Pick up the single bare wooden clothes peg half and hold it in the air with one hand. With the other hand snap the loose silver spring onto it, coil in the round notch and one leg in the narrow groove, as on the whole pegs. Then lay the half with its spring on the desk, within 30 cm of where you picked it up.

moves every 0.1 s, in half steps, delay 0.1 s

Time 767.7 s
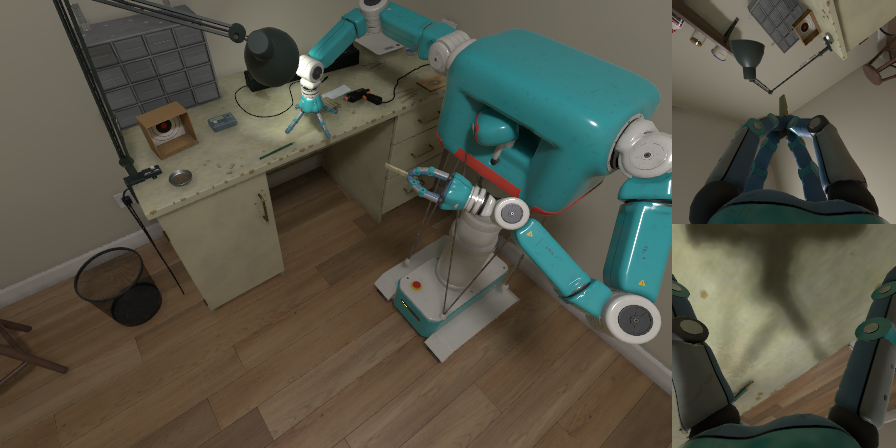C550 R482684524500600506559505419126t500395599i602500603m500602603r396500600e531606569 L546633402410494544498599510003t500508623i505500622m500491623r495500623e644660333

R548446457528492500500 Lt499477483i470495473m499537464r535496465
R545454460528492500500 Lt499477483i470495473m499537464r535496465
R544458463528494500500 Lt499477483i470495474m499537465r535496466
R543464465525494499500 Lt499477483i470495474m499537465r535496466
R538470469525494499500e465528462 Lt499477483i470495474m499537465r535496466
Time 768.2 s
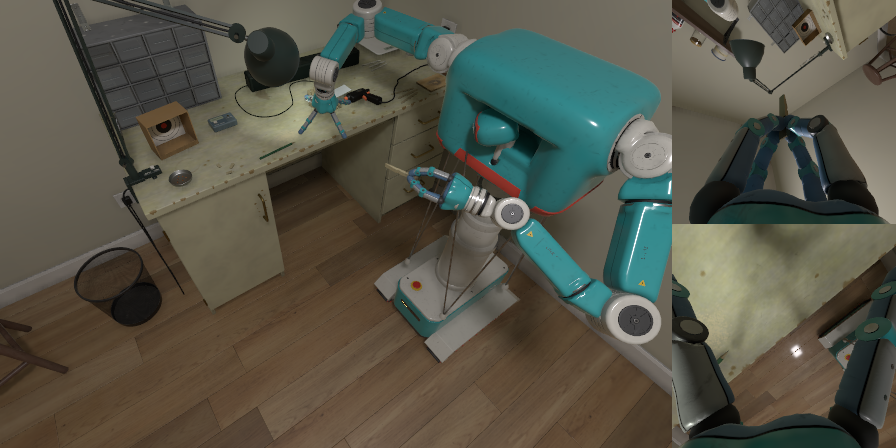C550 R494672513499595532564525428126t500395599i602500603m500602603r396500600e524612562 L546633402410494544498599510003t500508623i505500622m500491623r495500623e645660333

R535476472528492500500e462524454 Lt499477483i470495473m499537464r535496465
R535482474528492500500e461512452 Lt499477483i470495473m499537464r535496465
R534490477527492499500e460492451 Lt499477483i470495473m499537464r535496465
R531494480527494499500e460472444 Lt499477483i470495474m499537465r535496466
R526498484528494500500e461462442 Lt499477483i470495474m499537465r535496466
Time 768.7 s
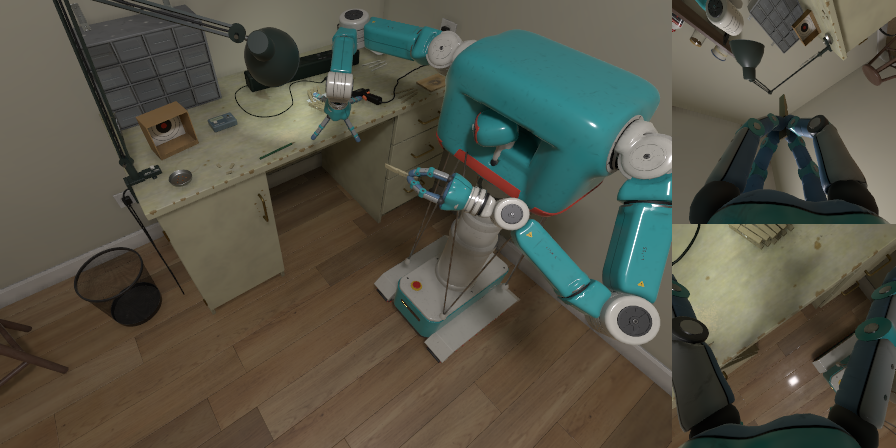C550 R503668507496583555569542441126t500395599i602500603m500602603r396500600e513612549 L546633402410494544498599510003t500508623i505500622m500491623r495500623e644660333

R527506488525494499500e465466434 Lt499477483i470495474m499537465r535496466
R524512491527492499500e468476437 Lt499477483i470495473m499537464r535496465
R521516494528492500500t500498497e471484432 Lt499477483i470495473m499537464r535496465
R519524499526494501500e476496434 Lt499477483i470495473m499537464r535496465
R518528502527494499500e479506437 Lt499477483i470495474m499537465r535496466
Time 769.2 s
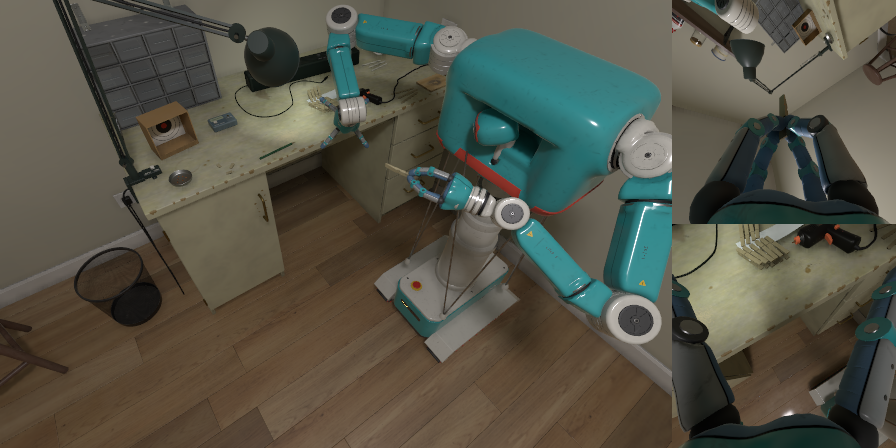C550 R509672505491566575572556459126t500395599i602500603m500602603r396500600e505606531 L546633402410494544498599510003t500508623i505500622m500491623r495500623e645660333

R517534505527492499500e483520436 Lt499477483i470495474m499537465r535496466
R513540506528492500500e485528437 Lt499477483i470495474m499537465r535496466
R510546509526492501500e489530436 Lt499477483i470495473m499537464r535496465
R509552512525492499500e492528433 Lt499477483i470495473m499537464r535496465
R508558516525494499500e497534429 Lt499477483i470495473m499537464r535496465
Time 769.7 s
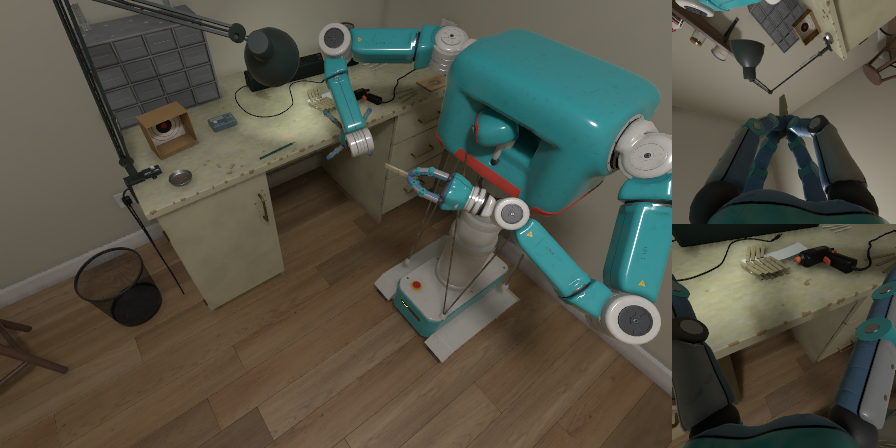C550 R512683507486545588575563480126t500395599i602500602m500602603r396500600e501613513 L546633402410494544498599510003t500508623i505500622m500491623r495500623e644660333

R505562519526494501500e503542427 Lt499477483i470495474m499537465r535496466
R502568523528492500500e508552429 Lt499477483i470495474m499537465r535496466
R501574525527492499500e515570443 Lt499477483i470495473m499537464r535496465
R498580529525492499500e524586461 Lt499477483i470495473m499537464r535496465
R495586534526492501500e533596473 Lt499477483i470495473m499537464r535496465
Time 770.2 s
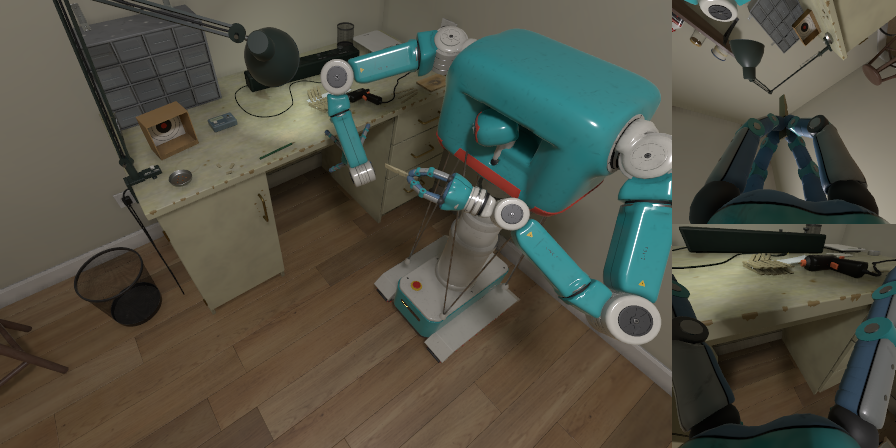C550 R512703514480520596576565502126t500395599i602500602m500602603r396500600e504630496 L546633402410494544498599510003t500508623i505500622m500491623r495500623e645660333

R497564527520494501500 Lt499477483i470495474m499537465r535496466
R500526511 Lt499477483i470495474m499537465r535495466
Lt499477483i470495473m499537464r535495465
Lt499477483i470495473m499537464r535495465
Lt499477483i470495473m499537464r535495465
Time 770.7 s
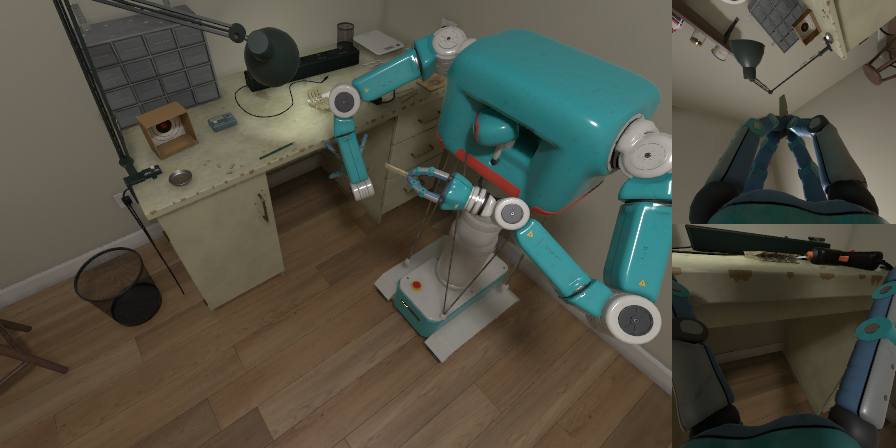C550 R511712517477512597575565510126t500395599i602500602m500602602r396500600e508640494 L546633402410494544498599510003t500508623i505500622m500491623r495500623e645660333

Lt499477483i470495474m499537465r535495466
Lt499477483i470495474m499537465r535495466
Lt499477483i470495473m499537464r535495465
Lt499477483i470495473m499537464r535495465
Lt499477483i470495473m499537464r535495465
Lt499477483i470495474m499537465r535495466
Lt499477483i470495474m498537465r535495466
Lt499477483i470495473m498537464r535495465
R499498503 Lt499477483i470495473m498537464r535495465
R497498503 Lt499477483i470495473m498537464r535495465
R495498504 Lt499477483i470495474m498537465r535495466
Lt499477483i470495474m498537465r535495466
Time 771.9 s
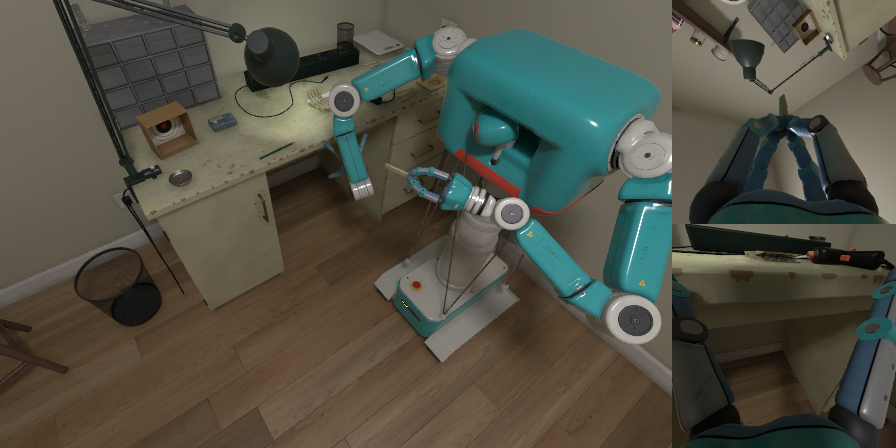C550 R510712517477512597575565510126t500395599i602500602m500602602r396500600e507640494 L546633402410494544498599510003t500508623i505500622m500491623r495500623e645660333

R499496503 Lt499477483i470495473m498537464r535495465
R499496503t500498498 Lt499477483i470495473m498537464r535495465
R499498503 Lt499477483i470495473m498537464r535495465
R497498503 Lt499477483i470495474m498537465r535495466
Lt499477483i470495474m498537465r535495466
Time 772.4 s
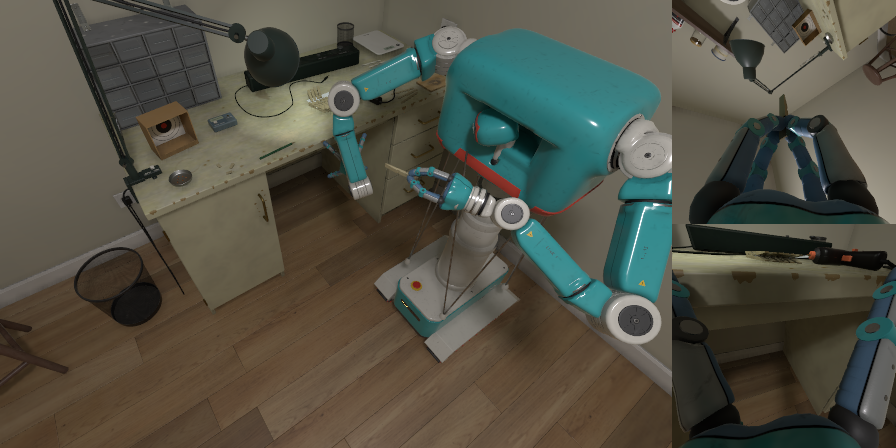C550 R510711518477512597575565510126t500396600i602500602m500602602r396500600e507640494 L546633402410494544498599510003t500508623i505500622m500491623r495500623e645660333

R499498503t500497496 Lt499477483i470495473m498537464r535495465
R499498503 Lt499477483i470495473m498537464r535495465
R497498503t500497496 Lt499477483i470495473m498537464r535495465
Lt499477483i470495474m498537465r535495466
R499498503 Lt499477483i470495474m498537465r535495466
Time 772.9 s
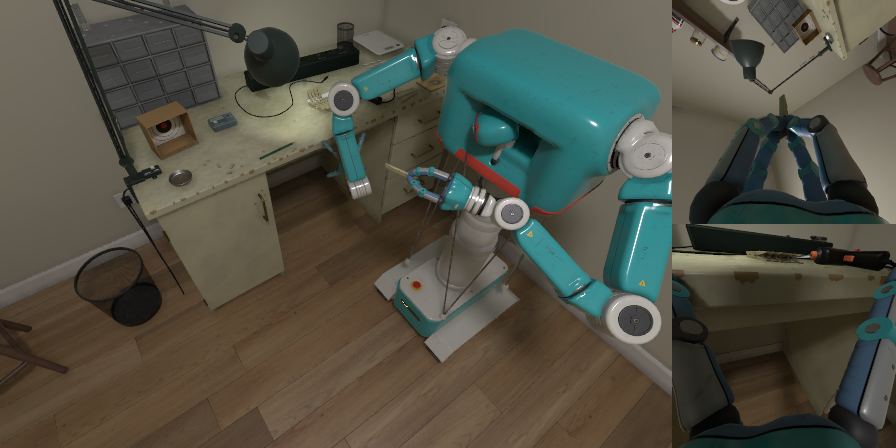C550 R509712518477512597575565510126t500395599i603500602m500602602r396500600e507640495 L546633402410494544498599510003t500508623i505500622m500491623r495500623e645660333

R499496503 Lt499477483i470495473m498537464r535495465
R499496503 Lt499477483i470495473m498537464r535495465
R497498503 Lt499477483i470495473m498537464r535495465
Lt499477483i470495474m498537465r535495466
R499498503 Lt499477483i470495474m498537465r535495466
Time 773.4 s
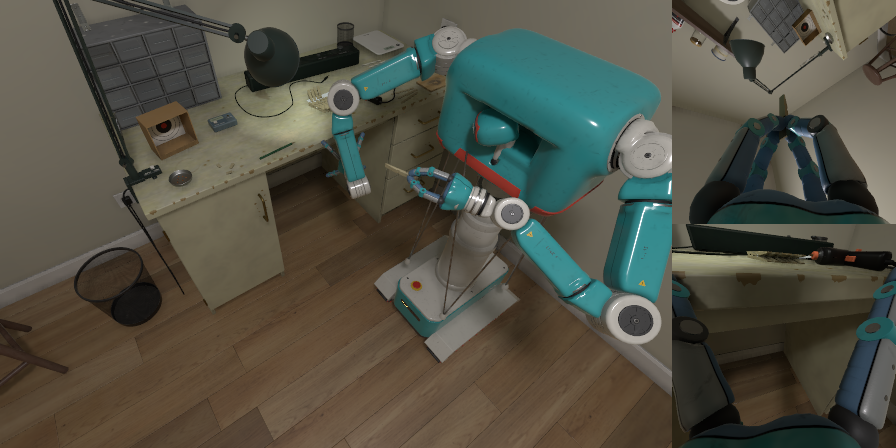C550 R508711519477512597575565510126t500395599i603500602m500602602r396500600e507639495 L546633402410494544498599510003t500508623i505500622m500491623r495500623e645660333

R499498503 Lt499477483i470495473m498537464r535495465
R497498503 Lt499477483i470495473m498537464r535495465
R503498501 Lt499477483i470495473m498537464r535495465
Lt499477483i470495474m498537465r535495466
Lt499477483i470495474m498537465r535495466
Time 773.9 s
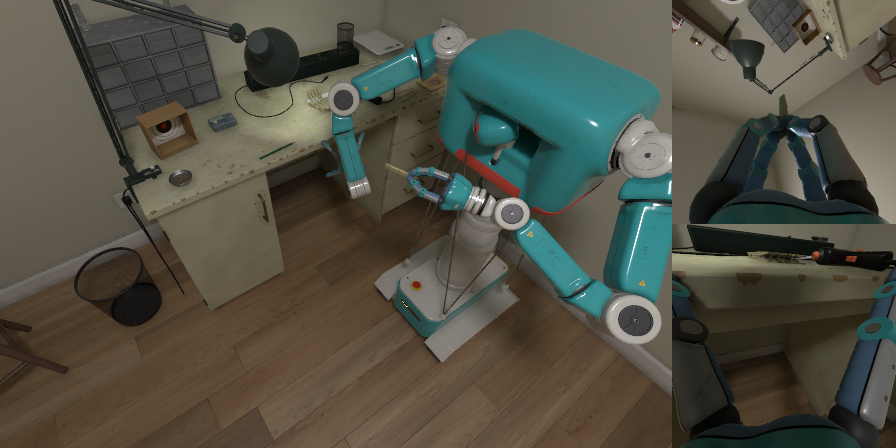C550 R508712519477512597575565510126t500395599i603500602m500602602r396500600e507639495 L546633402410494544498599510003t500508623i505500622m500491623r495500623e645660333

Lt499477483i470495474m498537465r535495466
Lt499477483i470495473m498537464r535495465
Lt499477483i470495473m498537464r535495465
R502496499 Lt499477483i470495473m498537464r535495465
R506494498 Lt499477483i470495474m498537465r535495466
R509488497 Lt499477483i470495474m498537465r535495466
R506480498 Lt499477483i470495473m498537464r535495465
R501474502 Lt499477483i470495473m498537464r535495465
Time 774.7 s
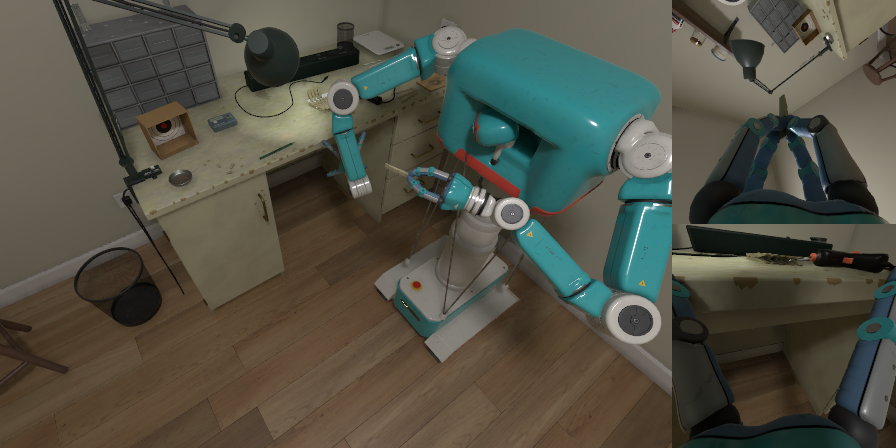C550 R509709518477512597575565510126t500395599i603500602m500603602r396500600e506638495 L546633402410494544498599510003t500508623i505500622m500491623r495500623e645660333

R494476507499502498500 Lt499477483i470495473m498537464r535495465
R489482510 Lt499477483i470495474m498537465r535495466
R485490512500500500500 Lt499477483i470495474m498537465r535495466
R487496511 Lt499477483i470495473m498537464r535495465
R492498507t500498497 Lt499477483i470495473m498537464r535495465
